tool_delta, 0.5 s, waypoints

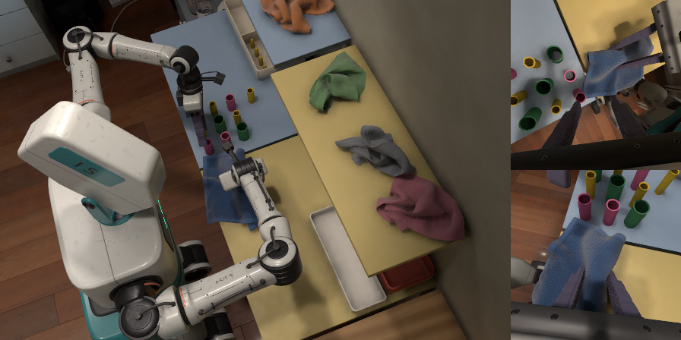R -173 1478 756, -17 91 39, 92 0 40, 45. L -274 1381 858, 4 95 -31, 11 -31 -94, 60. Base. Camera 1515, -8 88 47, 100 9 0

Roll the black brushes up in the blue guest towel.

R498502479500501501489 L500500500501500500500 B500500500
